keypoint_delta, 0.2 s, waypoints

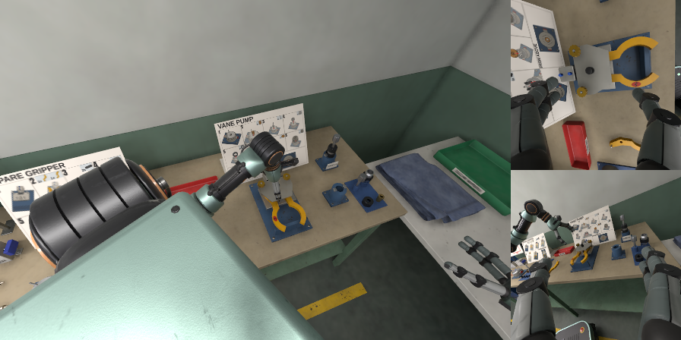R 515 554 178, -56 16 81, 80 33 50, 126, tips 0 -75 146, 12 74 147, -12 74 147. L 71 623 464, 18 94 28, 13 26 -96, 108, tips 0 64 146, 12 -62 147, -12 -62 147. Base. Head 46 51. Camera 1701, 0 77 63, 100 0 0

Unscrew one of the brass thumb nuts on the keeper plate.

R500500500 L511498518450501510542505472t500493500i500511500m500511500 B500500500
